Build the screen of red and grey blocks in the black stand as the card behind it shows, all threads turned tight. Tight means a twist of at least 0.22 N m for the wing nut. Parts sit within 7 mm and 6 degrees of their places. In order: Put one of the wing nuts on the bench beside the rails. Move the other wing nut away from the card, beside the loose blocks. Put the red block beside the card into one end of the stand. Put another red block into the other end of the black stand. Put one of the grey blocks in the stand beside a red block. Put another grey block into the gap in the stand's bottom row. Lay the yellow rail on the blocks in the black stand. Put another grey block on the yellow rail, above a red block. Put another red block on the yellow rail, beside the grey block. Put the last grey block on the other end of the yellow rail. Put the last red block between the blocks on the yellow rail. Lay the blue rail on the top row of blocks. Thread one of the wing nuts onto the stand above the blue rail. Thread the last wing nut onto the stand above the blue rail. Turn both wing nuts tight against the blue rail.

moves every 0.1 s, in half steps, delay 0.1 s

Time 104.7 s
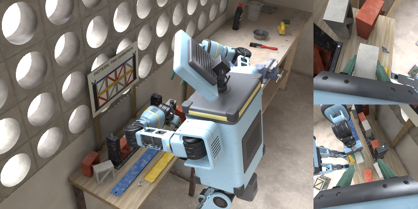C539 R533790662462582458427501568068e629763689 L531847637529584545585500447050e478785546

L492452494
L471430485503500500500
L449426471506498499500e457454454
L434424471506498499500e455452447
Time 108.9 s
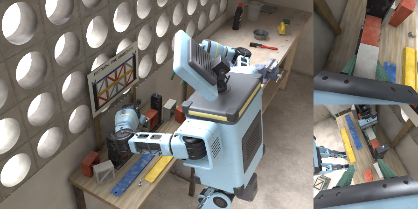C539 R533790662462582458427501568068e629763689 L484842631529584545585500447050e468781530

L500514500
L500512500
hold
L501500498
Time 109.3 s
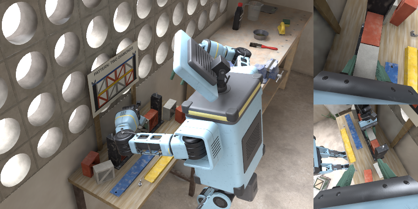C539 R533790662462582458427501568068e629763689 L484845631529585545585500447050e469783531

hold
L500498500
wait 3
L502500501500502500518
hold
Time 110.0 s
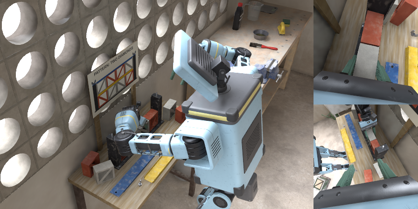C539 R533790662462582458427501568068e629763689 L484845631529584545584500446054e469783531

hold
hold
hold
hold
hold
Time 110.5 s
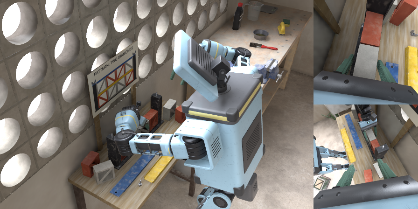C539 R533790662462582458427501568068e629763689 L484845631529584545584500446068e469783531

hold
L493478487
L487454475
L489440469
L507442465500500500503
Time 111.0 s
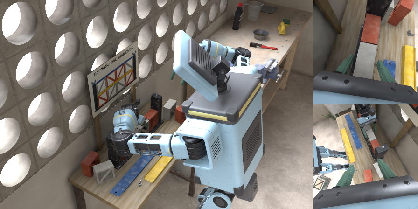C539 R533790662462582458427501568068e629763689 L482837627529584545584500446068e466779526

L538456454498500499500
L565476442496500499504e483474454
L571498426
L564510415496500502500
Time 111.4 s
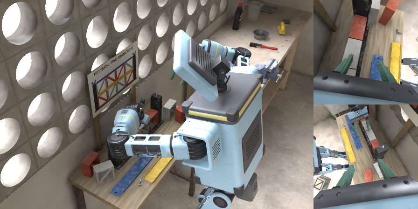C539 R533790662462582458427501568068e629763689 L492831617529585544584499446072e463774519

L557526410
L553534412496500502500
L551544415496500502500
L549550421496500502503
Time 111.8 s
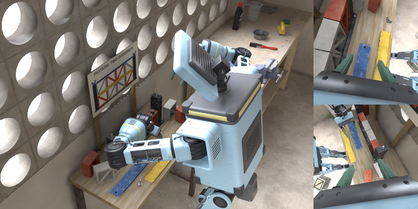C539 R533790662462582458427501568068e629763689 L505839595526587542585500447072e461777502

L549560427496500502500e510530462
L549564437496500502500
L540554455
L528540471499500502500
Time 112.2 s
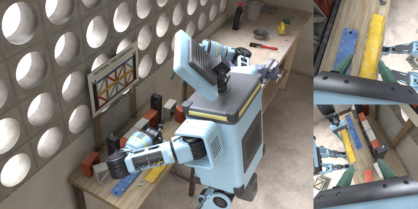C539 R533790662462582458427501568068e629763689 L515851582525588540585500447075e464784495

L515522484499500502500
L506510492
hold
hold
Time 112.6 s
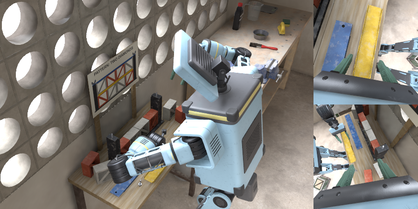C539 R533790662462582458427501568068e629763689 L517854580525589539585500447075e465787494

hold
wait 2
L504516508
L509530515
L511534516
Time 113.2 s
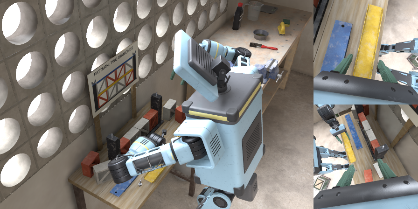C539 R533790662462582458427501568068e629763689 L518858581525589539585500447075e466789496

L507530513
L505524509
L505518506e502508514
L502510504e500502510
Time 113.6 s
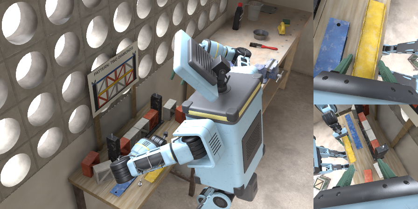C539 R533790662462582458427501568068e628763689 L519863584525589539585500447075e467792499

hold
L500500500
L500500500499500502460
L500500500499500502460
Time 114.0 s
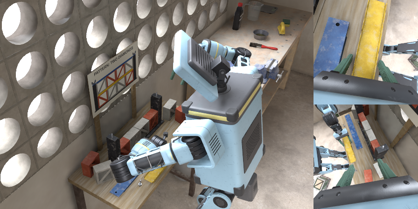C539 R533790662462582458427501568068e629763689 L519863584524589539585500447068e467792500

L499500502500500500460
L500500500500500500490
L500500500500500500490
L500500500500500500490
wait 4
L499476502
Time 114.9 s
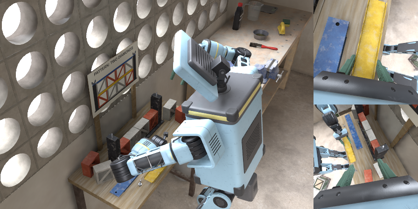C539 R533790662462582458427501568068e629763689 L519863584524589539585500447058e467792500

L495448504
L483420515500502500500
L472406519497502500500e477436513
L460402525497502500500e476428514
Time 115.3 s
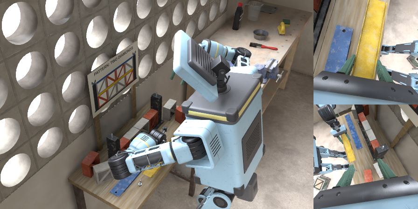C539 R533790662462582458427501568068e629763689 L516849586524590537585499447058e463784501

L455406528497500500500e481432511
L451410527498500499500e485440509
L448410531498500499500e489442507
L445416531e491450508
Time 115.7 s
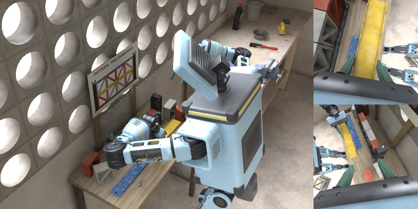C539 R533790662462582458427501568068e628763689 L506830591525591534584498446058e460770503

L446412534e494450511
L445420535500500500500e496458512
L442418539e499460517
L441424540e500466520
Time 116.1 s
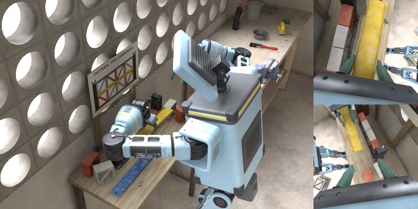C539 R533790662462582458427501568068e628763689 L495815598525591533584497445058e459763505

L438430543503500500500e502470524
L434442552e504476534
L436458562506498499500e507486543
L454500563507496501500e507508546
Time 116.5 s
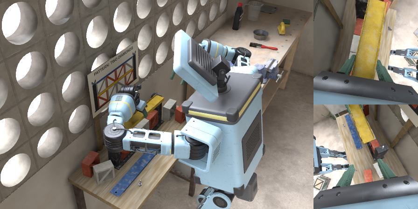C539 R533790662462582458427501568068e629763689 L480801610525590535584498445058e460756514

L473538558507498501500e506528541
L487550536506500499500e505530526
L496540515e504522508
L500522500502498501500
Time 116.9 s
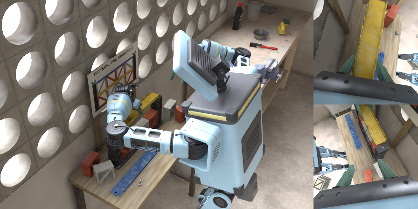C539 R533790662462582458427501568068e628763689 L476809619526589538584499446058e461761520

L502512497
hold
hold
hold
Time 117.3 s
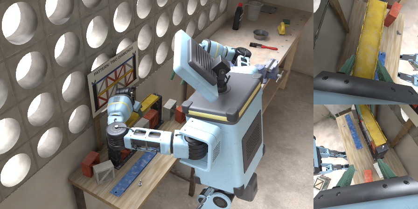C539 R533790662462582458427501568068e629763689 L476812619525589538584500446058e461762520

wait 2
L500500497
L500506497
L500510497
L498510499
